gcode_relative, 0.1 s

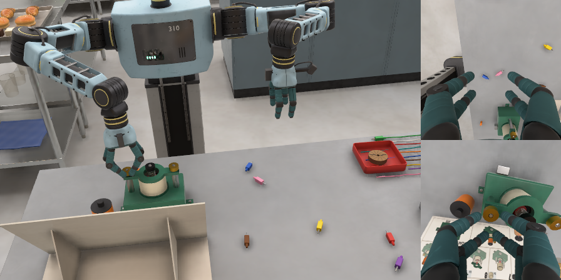R 536 -120 158, 17 3 -99, -20 98 0, 30, tips 18 -23 131, 19 24 132, -19 10 128, -19 -11 128. L 414 326 236, 0 0 -100, 100 0 0, 54, tips 19 35 131, 19 -35 131, -19 -35 131, -19 34 131. Base. Camera 1477 76 885, -82 3 -57, 8 99 -6

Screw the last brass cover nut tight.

T1 G91 G1 X-2.7 Y3.2 Z0.5 A0.0 B0.0 C12.7 S35.9
T1 M100 (thumb) 0.0 1.0 0.0
T1 M100 (index) 0.0 -1.3 -1.0
T1 M100 (middle) 0.0 1.3 0.2
T1 M100 (ring) 0.0 -1.7 0.2
T2 G91 G1 X-0.2 Y-0.3 Z0.2 A0.0 B0.0 C0.0 S54.4
